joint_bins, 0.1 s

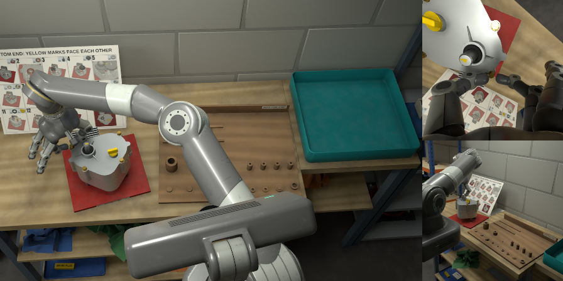R joints -14 71 62 56 -90 98 -79, 627 439 170, 1 -5 -100, -37 93 -5, 12, tips 0 -19 158, 30 111 167, 0 16 160, -30 112 167. Torso joints 866. Base. Camera -229 240 1441, 52 -15 -84, -21 -98 4

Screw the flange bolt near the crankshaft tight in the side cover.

130 127 129 131 130 124 101 20 128 129 128 128 129 128 128 128 128 128 129 127 128 128 128 128
